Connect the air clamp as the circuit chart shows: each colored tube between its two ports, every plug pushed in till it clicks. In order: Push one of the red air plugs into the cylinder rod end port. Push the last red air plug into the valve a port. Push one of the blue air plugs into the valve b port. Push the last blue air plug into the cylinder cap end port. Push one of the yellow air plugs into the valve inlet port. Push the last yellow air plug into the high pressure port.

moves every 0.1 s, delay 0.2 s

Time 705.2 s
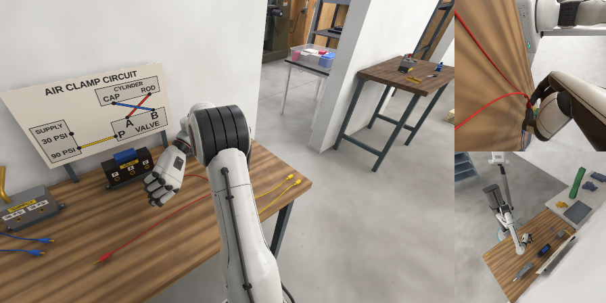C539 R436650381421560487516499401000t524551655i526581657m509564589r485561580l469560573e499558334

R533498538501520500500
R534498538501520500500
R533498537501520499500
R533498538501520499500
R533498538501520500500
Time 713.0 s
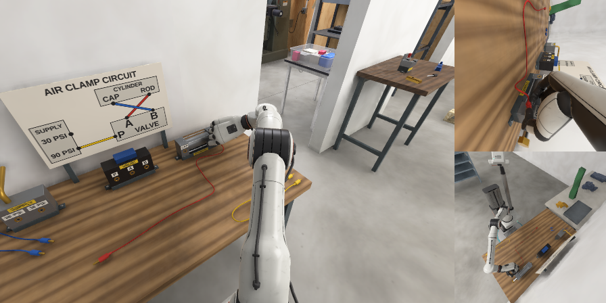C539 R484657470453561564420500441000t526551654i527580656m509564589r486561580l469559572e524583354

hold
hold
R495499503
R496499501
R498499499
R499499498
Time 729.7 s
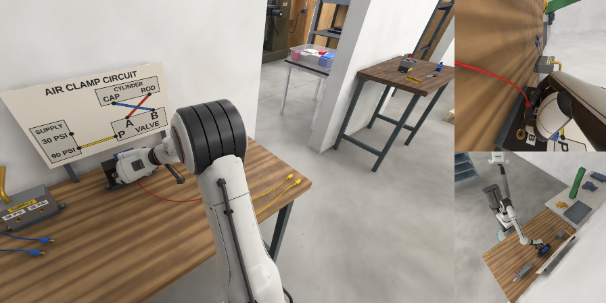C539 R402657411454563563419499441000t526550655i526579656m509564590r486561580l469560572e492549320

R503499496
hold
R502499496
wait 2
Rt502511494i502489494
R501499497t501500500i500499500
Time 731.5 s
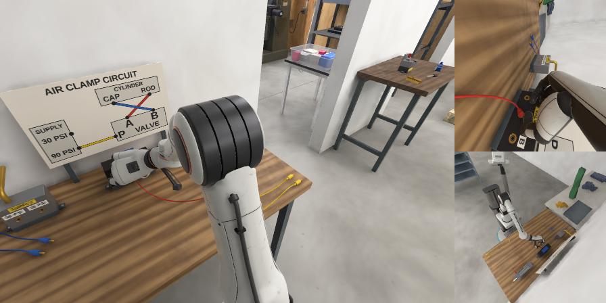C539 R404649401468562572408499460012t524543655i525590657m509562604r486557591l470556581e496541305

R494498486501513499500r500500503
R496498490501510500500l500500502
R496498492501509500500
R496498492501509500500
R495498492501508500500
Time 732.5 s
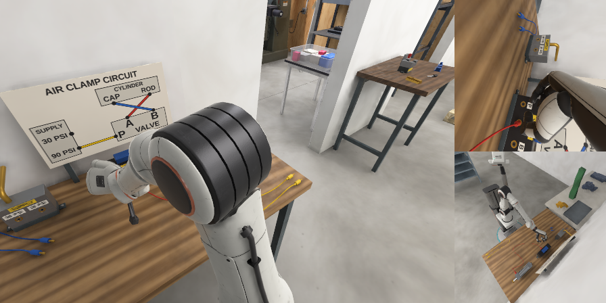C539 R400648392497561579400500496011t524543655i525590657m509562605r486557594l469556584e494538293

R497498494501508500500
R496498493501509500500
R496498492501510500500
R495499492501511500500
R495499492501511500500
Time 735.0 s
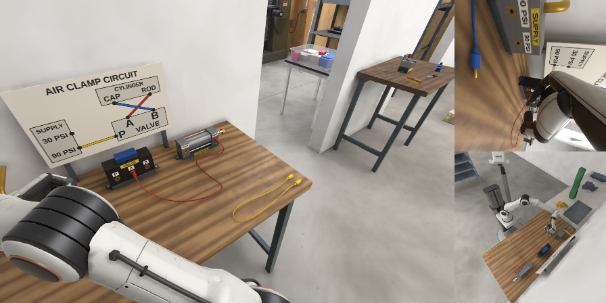C539 R384644362577557530463501593011t524543655i525590657m509562605r486557594l469556584e445568291

hold
B500501500
B500509500
B499523501
B498538501
B497549501
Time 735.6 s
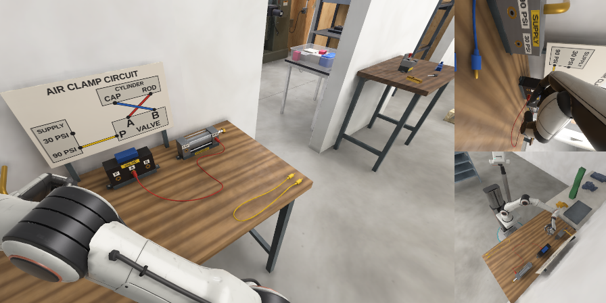C539 R384644361577557529463501593011t524543655i525590657m509562605r486557594l469556584e446568292

B497555502
B497554502
B498549502
B498538501
B499524501
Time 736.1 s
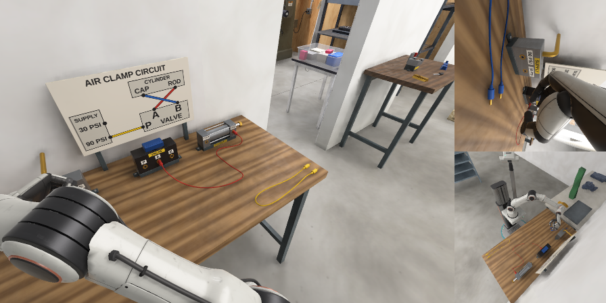C539 R385644362577557530463501593011t524543655i525590657m509562605r486557594l469556584e446568292

hold
hold
hold
hold
hold
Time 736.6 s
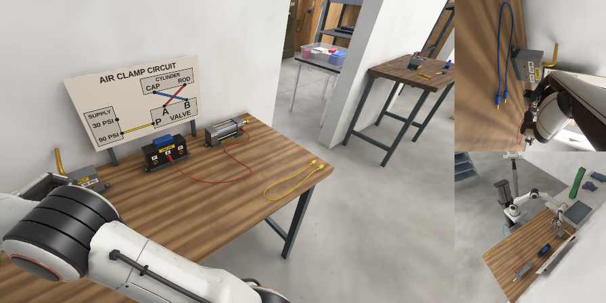C539 R385644362577557530463501593011t524543655i525590657m509562605r486557594l469556584e445568291

hold
hold
R499506499
R495515498
R492522498
R492524498501501501500
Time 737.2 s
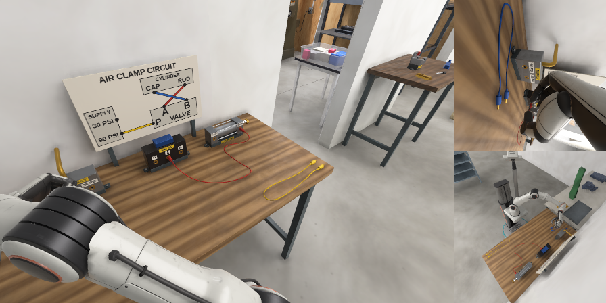C539 R383647361577557530464501593011t524543655i525590657m509562605r486557594l469556584e444571291

R493522498
R495518498
R497511499
R499507499
R500503499
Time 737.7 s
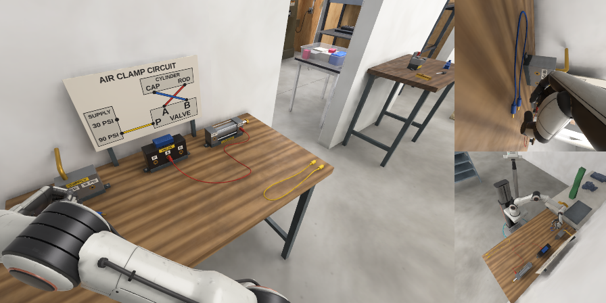C539 R379658361577557529465500594011t524543655i525590657m509562605r486557594l469556584e438579292

hold
hold
R503504500
R504510500
R506515501
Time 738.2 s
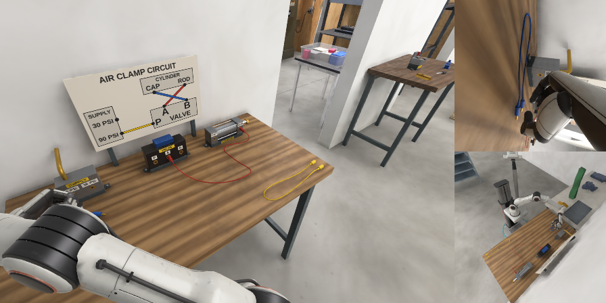C539 R379660361577557529464500593011t524543655i525590657m509562605r486557594l469556584e438579292

R507517500499499501500
R509514499
R511508499
R509504499
R507503499
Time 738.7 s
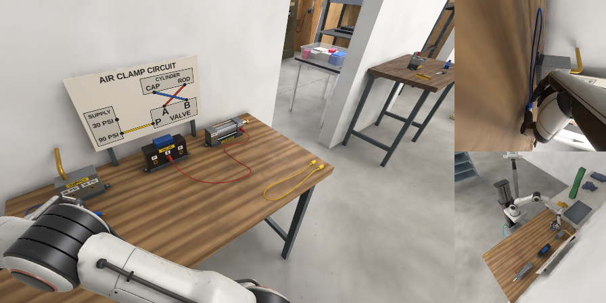C539 R383668360576558530464500593011t524543655i525590657m509562605r486557594l469556584e439578292

hold
Rt501499500
R503502500t501498500
Ri499500500
hold
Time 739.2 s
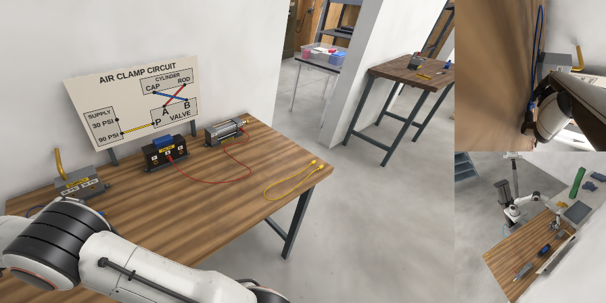C539 R384668360576558530463500593011t524544654i525590656m509562605r486557594l469556584e439577292

Rt501501501i500498500
R503501499t501504501i501495500
hold
R503501500i501495500
Rt501503500i501495500
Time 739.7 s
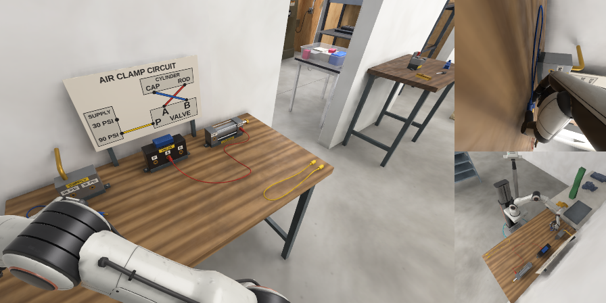C539 R384668360576558530463500593007t524546654i525587657m509562605r486557594l469556584e439577292

Ri500495500
Rt500503500i500495500
Rt500503500i500495500
Rt500499500i500499500
Rt501502498i501496498m500500499r500500499l501500499
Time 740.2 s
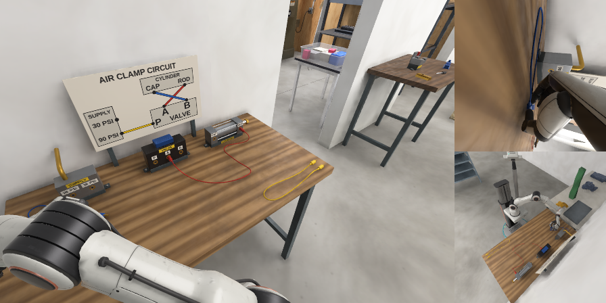C539 R384668361576558530463500593002t524549655i525583657m509562605r486557594l469556584e439577292

Rt501506497i501493497m500500496r500500496l501501496
Rt501508497i501491496m500500495
Rm500500495r500500496l501501496
Ri501493497m500500495r500500496l501501497
Rm500500496r500500496l501501497
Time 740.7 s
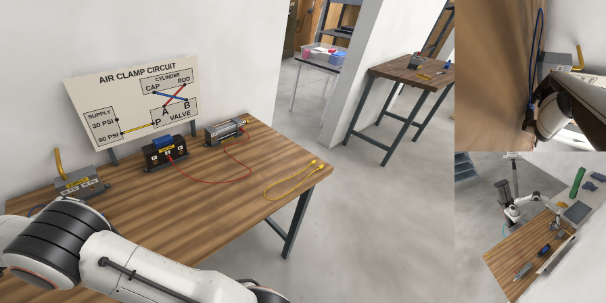C539 R384668361576558530464500593000t524550654i526581656m509562599r486557589l470557579e439577292

R502500499m500500496r500501496l500501497
R503493500m500500496r500501496l500500497
R504484502m500500496r500501496l500501497
R509470506500494500500t502505498i501495499m500500496r499501496l500501497
R515463511500487500500t501503499i500497500m500501497
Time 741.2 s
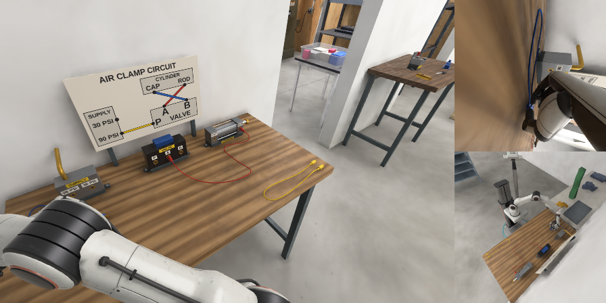C539 R385664361576558530462500593000t524550654i526580656m509562592r486558583l470558574e441575292

R524466519500482500500i501497499r499502498
R533477526500479500500t501505498i501495498m500501499
R539488530500477500500t501506497r500502499
R542494531500476501500t501507497i501494497m500501499
R540498529500476501500t501508497i501493497r500501499
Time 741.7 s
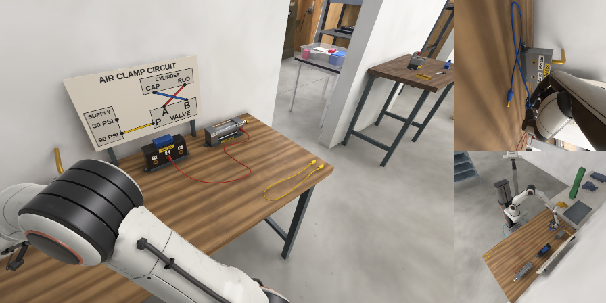C539 R399651375560557556431501573001t524550655i526580656m509563590r486560580l469559573e463552291

R536499526499477501500l500500499
R532499523499479501500
R528499520500483501500
R524500517500486501500
R521499516499487501500
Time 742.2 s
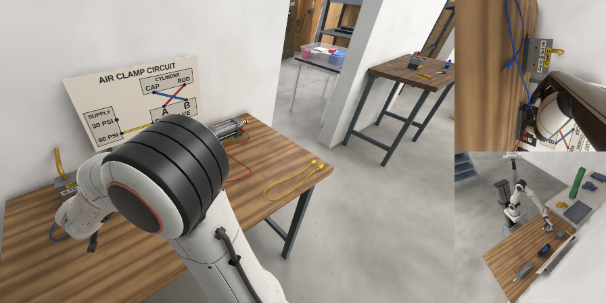C539 R415651389535557574409501542001t524550655i526580656m509564589r486561580l469559572e487540291

R520499515499487501500
R518499513500489501500
R516499511500491501500
R514499511500491500500
R513499511500491500500
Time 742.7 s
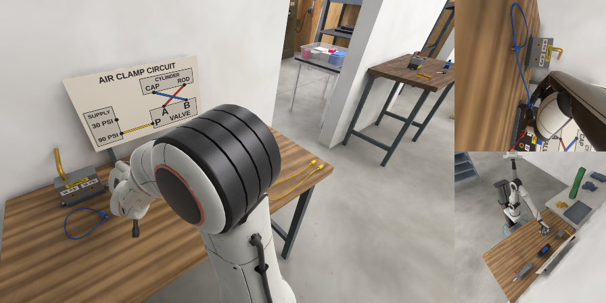C539 R423650396518558580402500522001t524550655i526580656m509564589r486561580l469559572e497537290

R513499510500492500500
R513499510499492500500
R514499510500491500500
R514498511500491501500
R514499511500492501500
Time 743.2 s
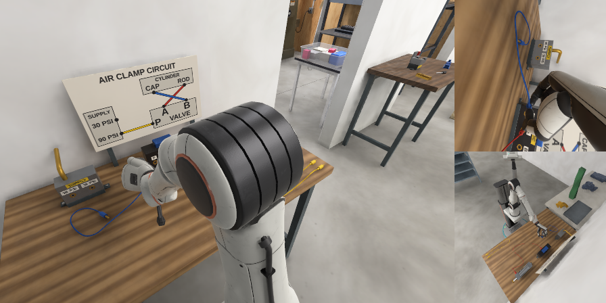C539 R429650402506557582400501507001t524550655i526580656m509564589r486561580l469559572e502537291

R514499511500492500500
R514499511500491500500
R514499511500491500500
R516499513499490500500
R521498518499487500500
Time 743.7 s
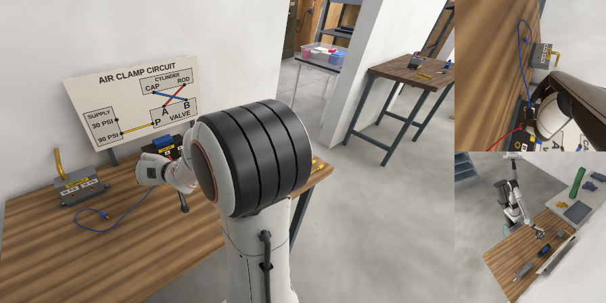C539 R435650407493557582400500491001t524550655i526580656m509564589r486561580l469559572e504537294

R526499521500485500500
R528500524500483500500
R530499530500481500500
R531499534499481500500
R524499535499484500500
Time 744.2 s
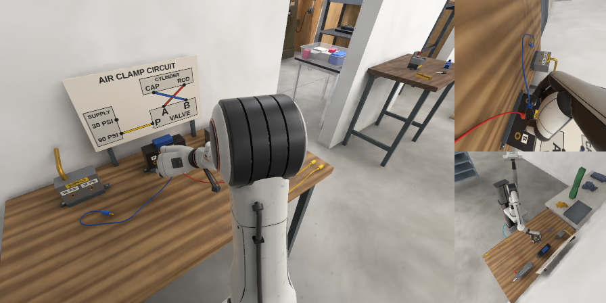C539 R449649421466557575409501458001t524550655i526580656m509564589r486561580l469559572e508541308

R513499533500487500500
R501499527500492500500
R495499520500496500500
R494498512t502508496
R496498507t502506497i501496498
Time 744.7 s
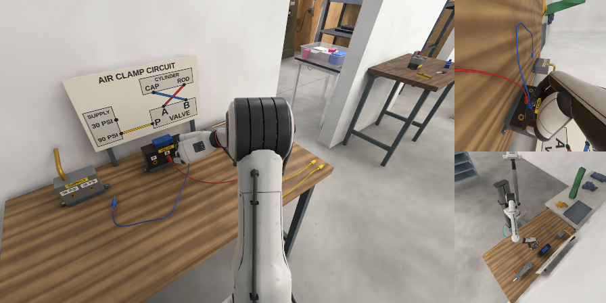C539 R453650434453558566418500443001t524550655i526580656m509564589r486561580l469559572e511551327

Rt501505498i500497499
Rt501504498i500498499m500500501r500500501l501500501
Rm500499502l501500502
R500499499501500500500m500499503r500499502
Rl501499502
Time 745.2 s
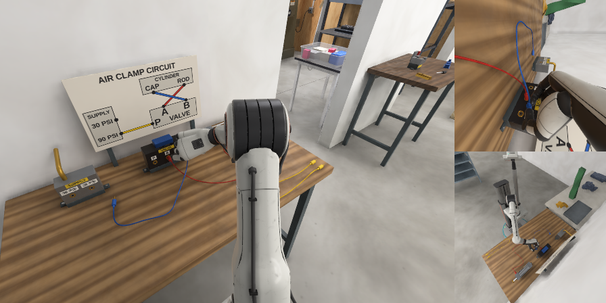C539 R452649436454558567418500443001t524550655i526581657m509564590r486561580l469559573e511552328

hold
hold
hold
R500499498
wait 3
R500499499
hold
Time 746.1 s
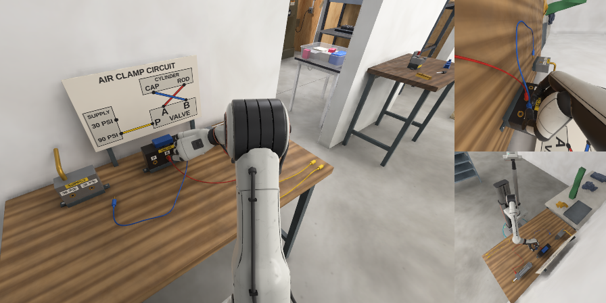C539 R451650436453558567418500443001t525550655i526581657m509563592r486560582l469558575e511552328

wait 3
R500504500500499500500
R500510500500498500500
R500515502500497500500
R500514503500495500500
R499510503500496500500
R499504503500498500500t500504498i501496499
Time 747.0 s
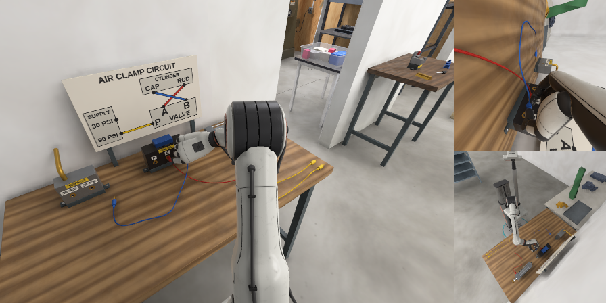C539 R451656437450558564422500438001t525550655i526581657m509563592r486560582l469558575e511556333

R499500501
hold
R500499499
hold
hold
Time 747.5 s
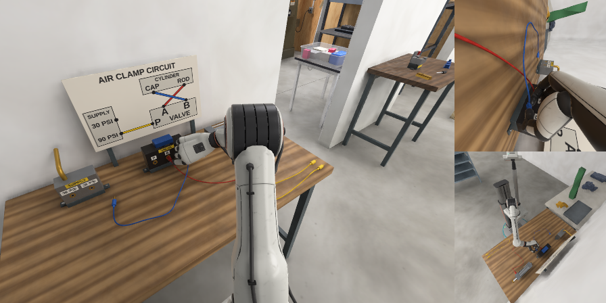C539 R450657438449558564422500437001t524550655i526581657m509563592r486560582l469558575e510557335

R500499500
R499499501
R498499502
R498499502
R498499502
R498499502
R498499502
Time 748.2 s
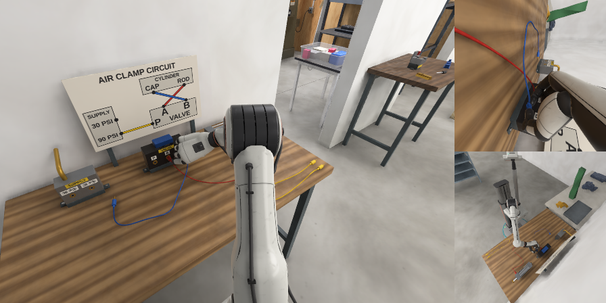C539 R449657439449558564422500437001t524550655i526581657m509563592r486560582l469558575e510558336

R498499502
hold
R499499501t501505498
Rt501506498i501495498m500500499r500501499l500501499
Ri501494497m500501498r500501498l500501498
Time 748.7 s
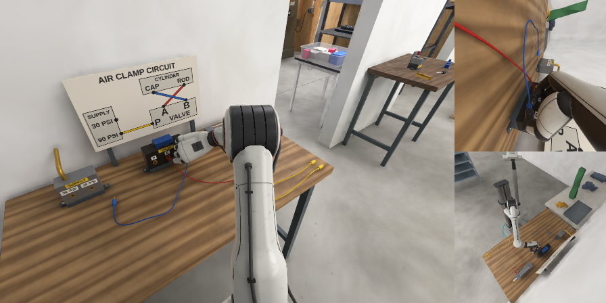C539 R449657440449558564422500437001t524550654i526581657m509563592r486560582l469558575e510559336

Rt501509496i501492496l500501499
Rt502516493i502486493m500500501r499500500l501500501
R499499501t503523489i504480489m500500501l501500501
R498499502m499500500r500500499l501500500
R497499503t503523488m500500498l500500499
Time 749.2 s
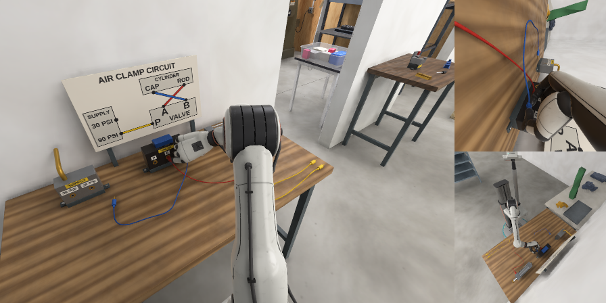C539 R449657441449558564422500437000t525550655i526580656m509564591r485561581l469559574e510559336

R496500503i504480488r500501498
R496500503
R496499504
R495500505
R494500506
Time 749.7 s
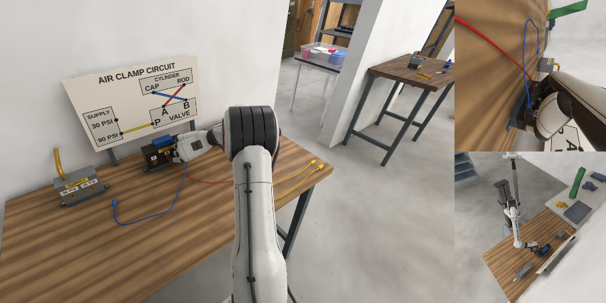C539 R448657442449558564422500437000t526550655i527580656m509563589r486561580l469559573e509560338

R493500508
R493500508
R494501508
hold
hold
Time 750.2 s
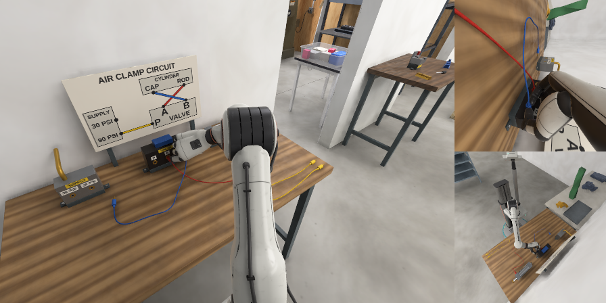C539 R446657444449558563422500437000t526550654i527580656m509563589r486561580l469559573e508561339

R496501505
R497501503
R498501501
R499501499
R501501498
R502501496
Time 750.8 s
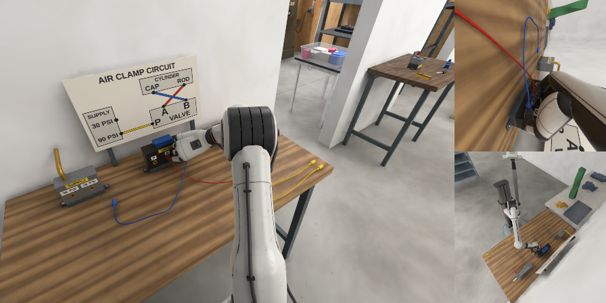C539 R447657443449558564422500438000t526550655i527580656m509563589r486561580l469559573e509560338

hold
R501500497
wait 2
Rt501512494i501489494
R500500498t500500499i500499500
Rt500499500i500501500
R501500498t501498500i501502500
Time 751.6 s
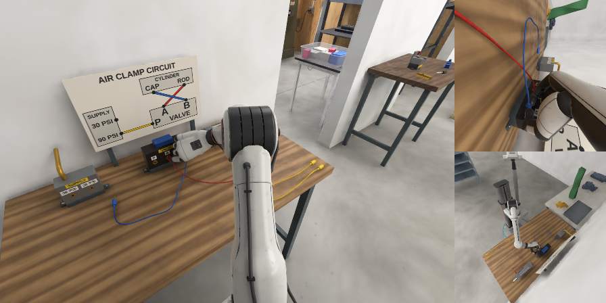C539 R447657443449558564422500438000t524550655i526580656m509563589r486561580l469559573e509560337

R502500498t500498500i500502500
R502498497t500497500i500502500
R504493494t500492500i498509500m500499506r500497504l500499502
R505487490t500495500m500498510r500496505l501497507
R501482480500501500500m500498511r500497509l501499506
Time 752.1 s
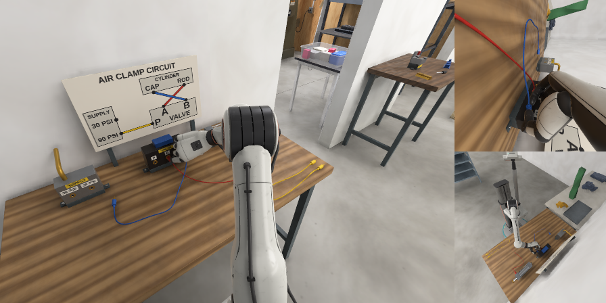C539 R448655441449558564422500437010t524543655i526587657m509562593r486559582l468558574e509559336

R494482471500502500500t500501500i499501500m499500508r500499507l501499503
R480488465500504500500m499501506r500500506l501500502
R467496463500505500500r500500503l500500502
R461501462500505500500r500500503l500500502
R461501462500506500500m500500501r500500503l500500502
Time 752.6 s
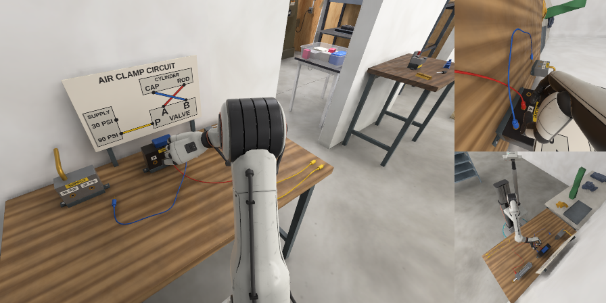C539 R441650427453558567418500442012t524543655i525591657m509562604r486557591l469556580e507548323

R462500462500506500500r500500502l501500502
R461500462500506500500l501500502
R461500462500506501500
R462500462500505501500l500499501
R462500463500505500500l500499501
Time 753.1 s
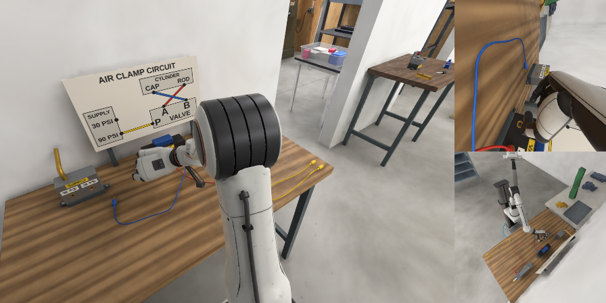C539 R420651407462558572412500453012t524543655i525591657m509562605r486557594l470556583e500541307

R462501464500505501500
R466504468501504501500l501500501
R471508472501504501500
R476511476500503501500
R480512480500502501500
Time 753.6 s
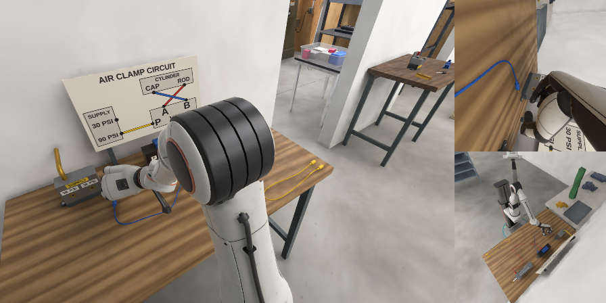C539 R400654388470558576407501463012t524543655i525591657m509562605r486557594l470556585e495539298

R485512486
R490512490
R494508493500500501500
R497505495
R499502498
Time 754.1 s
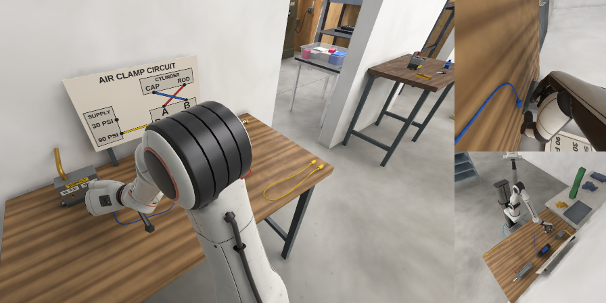C539 R393660382472558577406500465012t524543655i525591657m509562605r486557594l470556585e490541299

hold
hold
hold
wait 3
R501499501
hold
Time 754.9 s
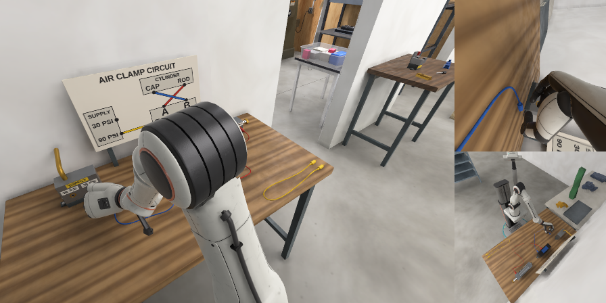C539 R393661382471558576406500465012t524543655i525591657m509562605r486557594l470556585e489541300

hold
hold
R500503503
R498507507
R498511507501500500500
R499513504
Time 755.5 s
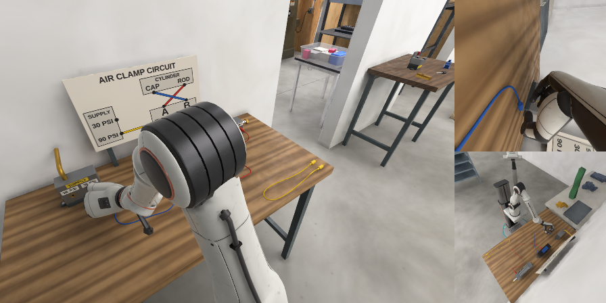C539 R392662383471558576406500465012t524543655i525591657m509562605r486557594l470556585e487542302

R500511501
R501506500500500500500
R501503499
hold
hold
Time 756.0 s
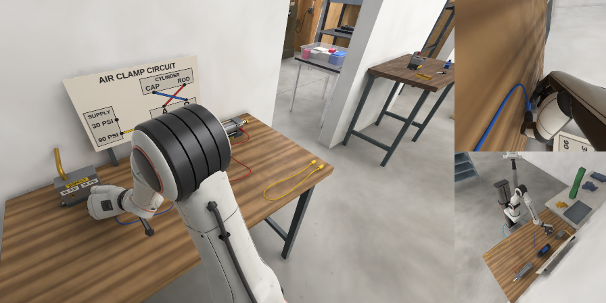C539 R392667385471557577406500465012t524543655i525591657m509562605r486557594l470556585e484545305

hold
R501500500t500505500i500494500
hold
Ri501494499
Rt500503499i501494499
Ri501494500
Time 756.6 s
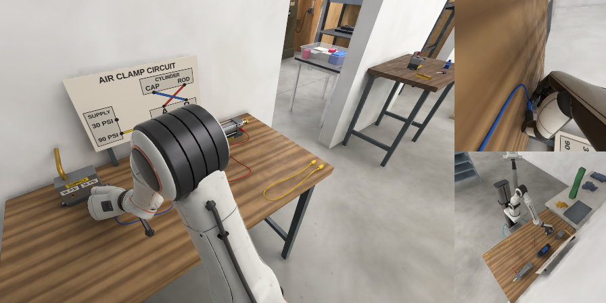C539 R392668385471557577406500465004t524547655i525585657m509562605r486557594l470556585e484545305

Rt500502500i500495500
Rt500498500i500499499
R501500500t501501499i501498498m500500499r500500499l500500499
Rt501504497i501496497m500500495r500500496l501500496
Rt501503499i500498499
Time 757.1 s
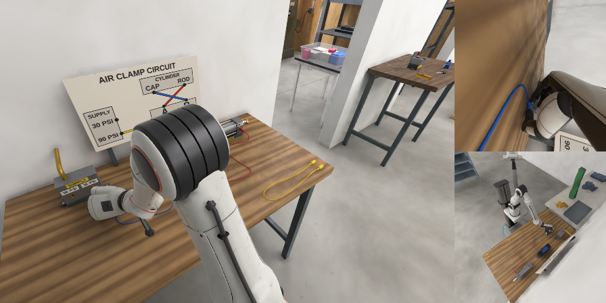C539 R391668385471557577406500465002t524548654i526581656m509562605r486557594l470556584e484545305

Rt500503499i500497499m500500495r500500496l501501496
Rm500500496r500500496l501501496
Rm500500496r500500496
Rm500500496r500501496l500501497
R502498500
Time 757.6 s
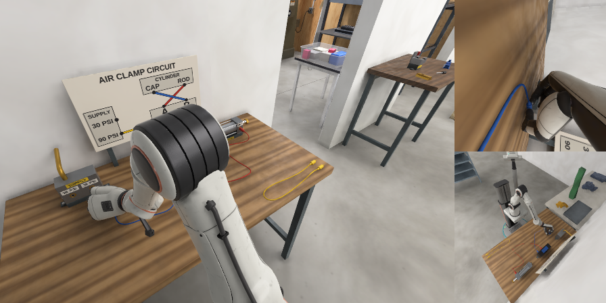C539 R391668385471557577406500465001t524549654i526581656m509562596r486557586l470557578e484545305

R502491501m500501497r499501497l500501498
R504482502
R507471505t501503499r499502498
R513464508500499500500
R524466517500498500500r500502499
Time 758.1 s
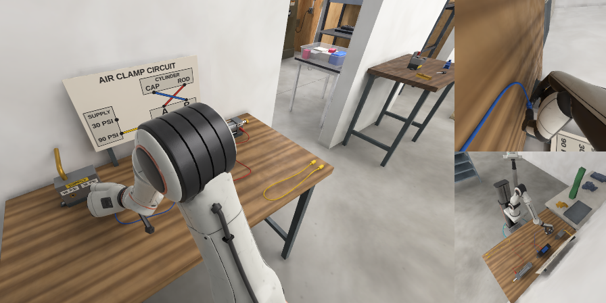C539 R394659387471557577407500464001t524549654i526581656m509563593r486558583l469558575e488542302

R534475524500498500500t500504499i500496499m500501499r500502498l500500499
R541486529499498500500t501505498i501495498m500501498l500501498
R544494531499497500500m500501497r500501497
R545498532500497500500t500506498i501494497l500501498
R545499532500498500500t500507498i501493497
